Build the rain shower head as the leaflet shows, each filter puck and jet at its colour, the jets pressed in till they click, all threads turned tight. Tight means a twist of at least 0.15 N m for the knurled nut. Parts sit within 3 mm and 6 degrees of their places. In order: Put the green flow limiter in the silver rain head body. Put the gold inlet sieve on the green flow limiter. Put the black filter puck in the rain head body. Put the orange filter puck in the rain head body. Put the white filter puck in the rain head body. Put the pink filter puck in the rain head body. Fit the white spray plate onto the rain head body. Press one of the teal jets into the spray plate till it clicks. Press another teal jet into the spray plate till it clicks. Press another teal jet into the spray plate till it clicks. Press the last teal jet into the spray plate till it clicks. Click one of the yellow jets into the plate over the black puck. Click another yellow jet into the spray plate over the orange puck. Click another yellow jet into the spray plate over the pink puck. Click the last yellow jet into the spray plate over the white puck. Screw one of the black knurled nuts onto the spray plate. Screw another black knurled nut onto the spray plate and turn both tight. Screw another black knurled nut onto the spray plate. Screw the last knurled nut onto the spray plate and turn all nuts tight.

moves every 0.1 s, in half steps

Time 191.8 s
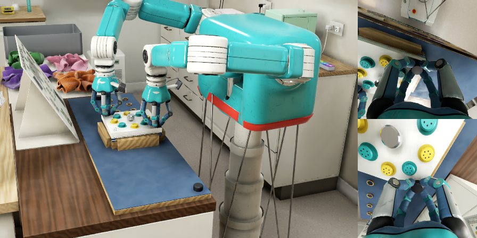C522 R446637603500600500401500514018t500484622i516500622m500515622r484500622e458560671 L487640584500600500598500481016t500515621i515500621m500485621r485500621e520567522

R502494500502600502500i484499492 L495492497500594502500
R502494500500562502500 L496492499500558500500
L496490499498522500500
hold
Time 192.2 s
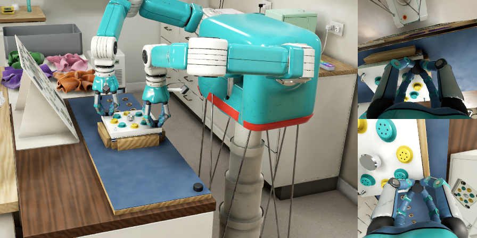C522 R446637603500600500418500558018t500484622i516500622m500516622r484500622e459558670 L487640584501600500579499439016t500515621i515500621m500485621r485500621e520568522

Rt500510495i485499492m500485492r516499492 L498492498
R500494500500500500500
L498492498500498502500
Ri486499493m500486493r515499492 Lt500477483i466500473m500534473r533500473
R502492500500510500500t500505498i493500497m500493497r508500497 L498488498500508502500t500488493i481500489m500519489r518500489
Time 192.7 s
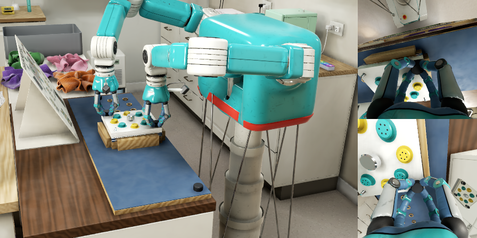C522 R446637603500600500418500558019t500484622i516500622m500516622r484500622e459558670 L487640584500600500579500439016t500514621i515500621m500485621r485500621e520568522

R502486500500524500500t500499500i501500500m500501500r500500501 L498482498500522502500t500501500i499500500m500501500r501500500
R502486500500498500500t500498500i501500500m500501500r498500500 L498482498500498500500t500501500i501500500m500499500r499500500
R502488502498446500500t500498499i502500499m500502499r498500499e499500504 L498486498498448500500t500502500i502500500m500498500r498500500
R502494502500410500500t500497499i503500499m500503499r498500498 L500490500498414500500t500502500m500499499r498500500
